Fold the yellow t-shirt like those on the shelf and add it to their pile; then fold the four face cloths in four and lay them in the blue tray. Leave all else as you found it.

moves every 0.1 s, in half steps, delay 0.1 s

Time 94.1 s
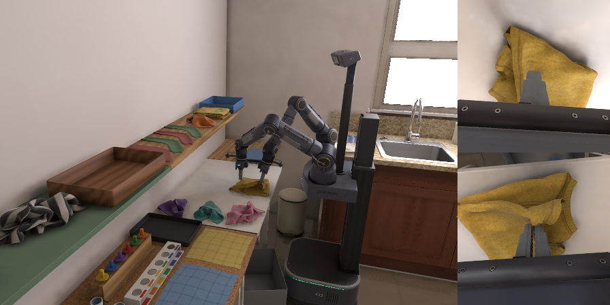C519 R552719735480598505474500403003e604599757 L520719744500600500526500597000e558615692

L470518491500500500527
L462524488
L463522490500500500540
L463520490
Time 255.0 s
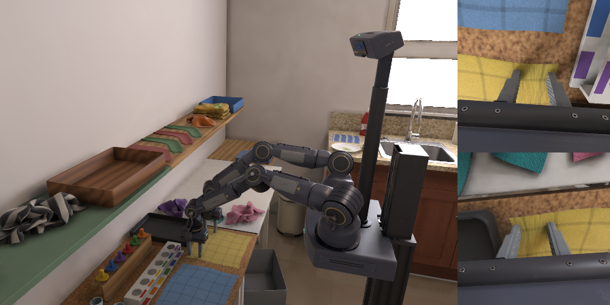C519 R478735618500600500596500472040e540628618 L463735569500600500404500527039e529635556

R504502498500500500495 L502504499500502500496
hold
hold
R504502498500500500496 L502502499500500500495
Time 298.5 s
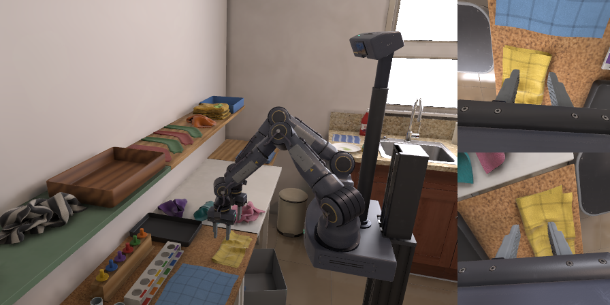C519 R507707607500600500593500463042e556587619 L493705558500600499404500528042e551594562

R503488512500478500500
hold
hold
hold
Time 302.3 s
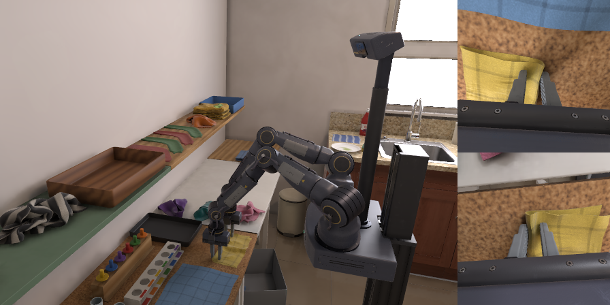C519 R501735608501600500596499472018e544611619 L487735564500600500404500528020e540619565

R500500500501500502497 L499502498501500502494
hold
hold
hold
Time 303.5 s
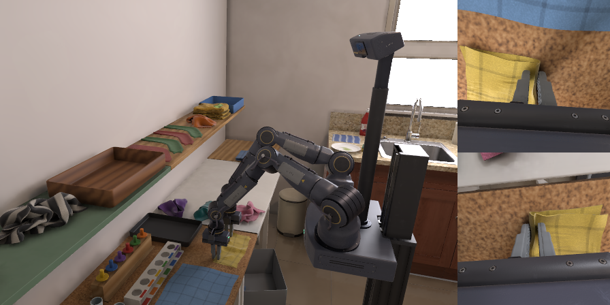C519 R501735608500600500596500472011e544611619 L487735564501600500404501527012e540619565

R502500499500500500494 L500502500501500502494
R502500499500500500494 L500502500501500502494
L500502500501502502494
hold
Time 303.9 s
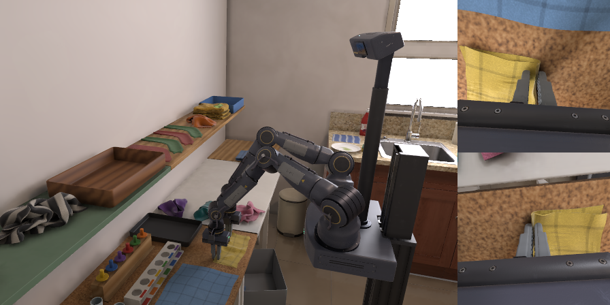C519 R501735608500600500596500472003e544611619 L487735564500600500404500528003e541619565

R504500498 L504502498500500500500
hold
hold
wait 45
R507478497 L513480495
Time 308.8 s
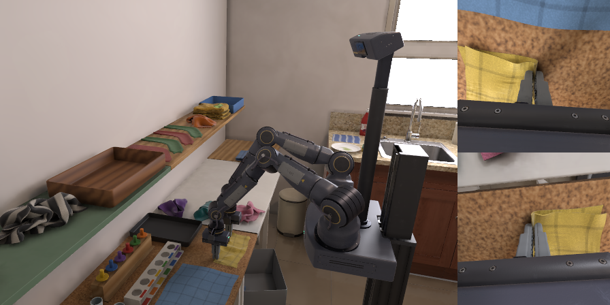C519 R501735608500600500596500472003e544611619 L487735564500600500404500528003e541619565

R514454496e513458495 L521456493
R517436493 L525438493
R519436494 L525436492e528450503
R521440493 L525440492e529452503
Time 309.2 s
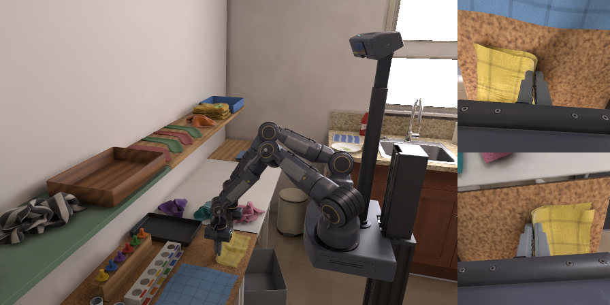C519 R504725607500600500596500472003e547601618 L491725563500600500404500528003e545609565

R525440492 L527440491e531452502
R528442490 L529442492
R529444492 L529444492
R527442493 L528442490
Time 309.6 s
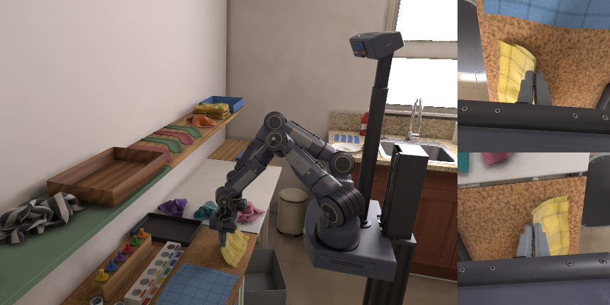C519 R509714606500600500596500472003e553590618 L496715562500600500404500528003e552598565

R527440491 L527440491
R515436494500500500500 L516436496e532462493
R504430498 L504430498e530466494
R494426501 L496428500e525468492
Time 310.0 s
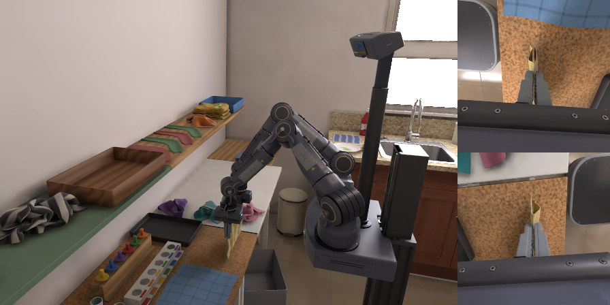C519 R512700605500600500596500472003e561581619 L500700561500600500404500528003e558589563

R494424501 L492426501e521468489
R494428501 L492426501e521472487
R494432502 L494430501e519474488
R496454502 L497454499
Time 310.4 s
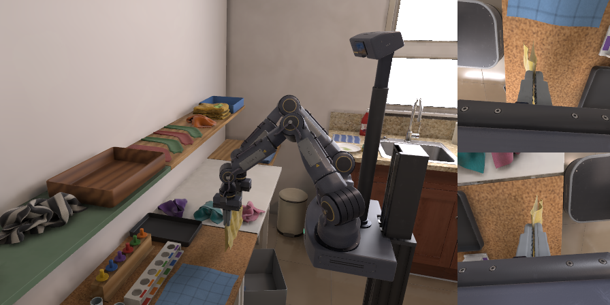C519 R511687605500600500596500472003e568574620 L498687561500600500404500528003e563582560

L500482500
hold
hold
hold
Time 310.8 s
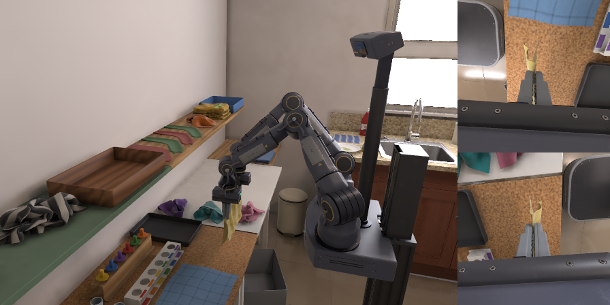C519 R510683605500600500596500472003e568573620 L498683561500600500404500528003e564582560

hold
hold
hold
hold
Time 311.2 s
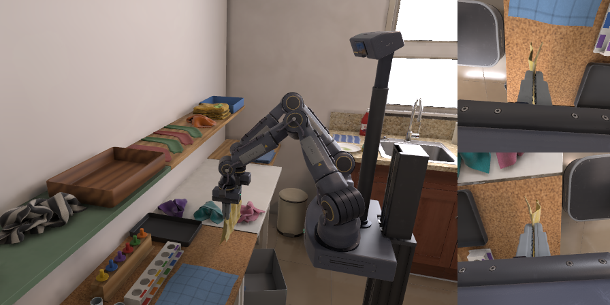C519 R511683605500600500596500472003e568573620 L498683561500600500404500528003e564582560

hold
hold
B499498500
B498491501
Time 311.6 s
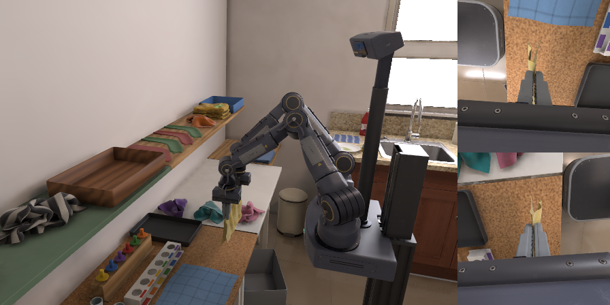C519 R511683605500600500596500472003e569573620 L498683561500600500404500528003e564582560

B496482501
B494472502
B491463502
B490454503
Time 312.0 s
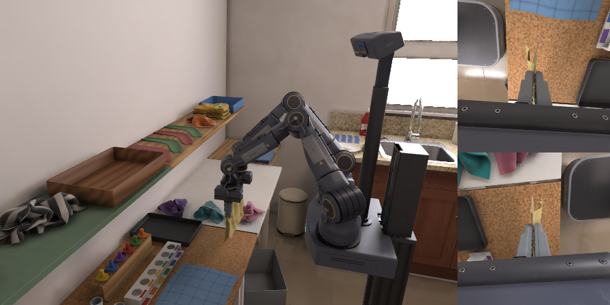C519 R515683614500600500596500472003e573573629 L503683570500600500404500527003e569581569

B488448503
R503498501 B487442504
B485437504
B485432504
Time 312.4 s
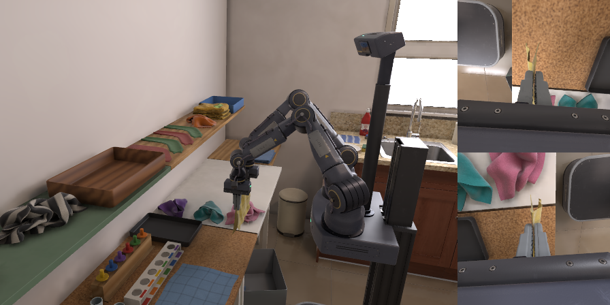C519 R524683631500600500596500473003e584573650 L512683586500600500404500527003e580581590

B484431504
B484427505
B484429505
B484429504
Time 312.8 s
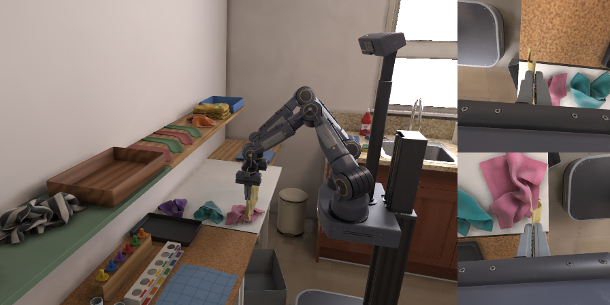C519 R538683656500600500597500474003e597573675 L526683611500600500403500525003e594582615

B484431504
B485436504
B487442504
B488447503
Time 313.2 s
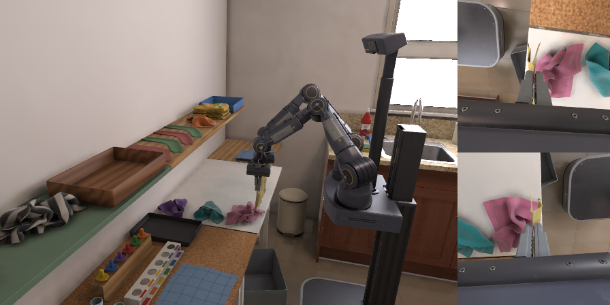C519 R550683680500600500597500476003e608573699 L539683635500600500403500524003e606582639

B490454503
B491460503
B493469502
B495478501
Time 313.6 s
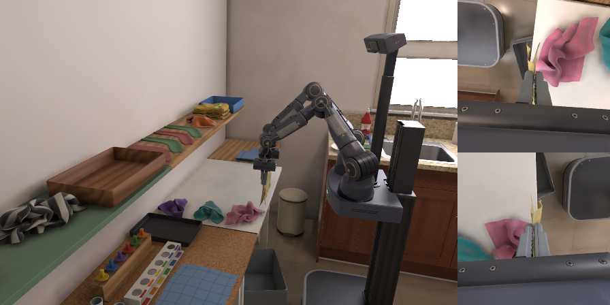C519 R558683696500600500597500476003e615573714 L547683651500600500403500523003e614582654

B497489501
B500494502
B502490506
B504478512
